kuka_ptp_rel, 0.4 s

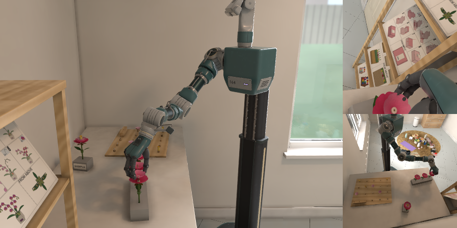R joints 49 3 -34 59 12 -66 24, 720 -4 180, 1 1 -100, 100 9 1, 45, tips 15 16 124, 24 77 126, 7 76 125, -10 43 56, -22 42 51. Torso joints 847. Base. Camera 1376 856 727, -67 -69 -28, -72 69 0

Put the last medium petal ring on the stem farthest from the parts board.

PTP_REL {A1 -0.36, A2 -0.11, A3 -0.06, A4 -1.02, A5 -0.18, A6 1.28, A7 -0.06}
GRIP(30.8)
